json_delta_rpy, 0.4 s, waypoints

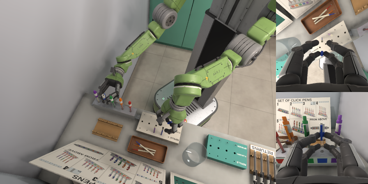R 637 -74 85, 82 58 -1, 58 -82 0, 7, tips 18 -11 146, 18 12 146, -18 11 146, -18 -11 146. L 502 206 133, 17 1 -99, 3 -100 0, 19, tips 19 19 147, 18 -16 148, -18 -11 148, -18 12 149. Base. Camera 745 354 833, -29 -42 -86, -80 59 -2

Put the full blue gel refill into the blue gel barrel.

{"right": {"position": {"x": 0.1, "y": 0.1, "z": -0.4}, "grip": 0.00, "thumb": {"thumb_x": 0.0, "thumb_y": 18.8, "thumb_z": -9.8}, "index": {"index_x": 0.0, "index_y": -24.1, "index_z": -12.0}, "middle": {"middle_x": 0.0, "middle_y": -19.1, "middle_z": -8.3}, "ring": {"ring_x": 0.0, "ring_y": 19.0, "ring_z": -9.0}}, "left": {"position": {"x": 0.8, "y": 0.2, "z": -22.0}, "thumb": {"thumb_x": 0.0, "thumb_y": 0.8, "thumb_z": 0.2}, "index": {"index_x": 0.0, "index_y": -0.5, "index_z": 0.1}, "middle": {"middle_x": 0.0, "middle_y": 17.6, "middle_z": -7.7}, "ring": {"ring_x": 0.0, "ring_y": -18.5, "ring_z": -8.0}}}
